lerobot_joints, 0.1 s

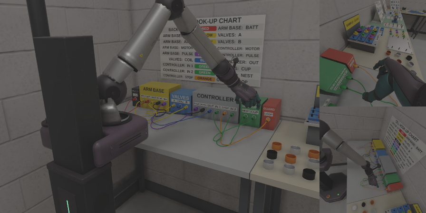R joints 34 41 10 92 112 -24 -46, 607 -312 158, 50 10 -86, -3 -99 -13, 53, tips 16 1 124, 15 94 125, 6 44 74, -10 41 64, -21 39 59. Torso joints 697. Base. Camera -544 -619 509, 79 54 -29, 56 -83 -4
{"j1.pos": 33.9, "j2.pos": 40.5, "j3.pos": 9.9, "j4.pos": 92.2, "j5.pos": 111.9, "j6.pos": -24.0, "j7.pos": -46.2, "grip.pos": 55, "thumb_x.pos": 16.0, "thumb_y.pos": 1.1, "thumb_z.pos": 124.4, "index_x.pos": 14.8, "index_y.pos": 94.1, "index_z.pos": 125.0, "middle_x.pos": 6.2, "middle_y.pos": 43.7, "middle_z.pos": 74.0, "ring_x.pos": -9.6, "ring_y.pos": 40.5, "ring_z.pos": 64.4, "little_x.pos": -21.0, "little_y.pos": 38.8, "little_z.pos": 59.4, "t1.pos": 697.2, "forward.pos": 0.0, "left.pos": 0.0, "turn_left.pos": 0.0}

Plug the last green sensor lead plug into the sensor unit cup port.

{"j1.pos": 29.7, "j2.pos": 32.1, "j3.pos": 3.0, "j4.pos": 102.6, "j5.pos": 101.2, "j6.pos": -22.4, "j7.pos": -35.6, "grip.pos": 58, "thumb_x.pos": 15.9, "thumb_y.pos": -0.9, "thumb_z.pos": 124.3, "index_x.pos": 14.7, "index_y.pos": 94.6, "index_z.pos": 124.9, "middle_x.pos": 6.2, "middle_y.pos": 43.7, "middle_z.pos": 73.4, "ring_x.pos": -9.6, "ring_y.pos": 40.5, "ring_z.pos": 65.1, "little_x.pos": -20.7, "little_y.pos": 38.9, "little_z.pos": 59.7, "t1.pos": 697.1, "forward.pos": 0.1, "left.pos": 0.0, "turn_left.pos": 0.0}
